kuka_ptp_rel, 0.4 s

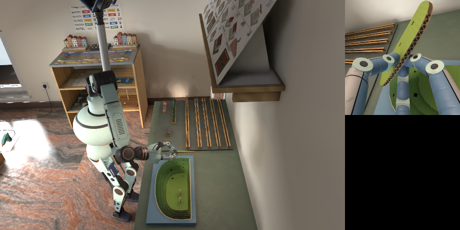R joints 49 54 83 78 76 7, 554 -287 1010, 70 61 -37, 15 -63 -76, 1, tips 0 -13 146, 5 4 146, -5 4 146. Torso joints 320. Base. Camera 879 -1192 1909, -27 77 -57, 95 30 -6

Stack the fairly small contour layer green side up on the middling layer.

PTP_REL {A1 3.52, A2 6.41, A3 -5.32, A4 8.40, A5 1.82, A6 9.05}
GRIP(31.8)
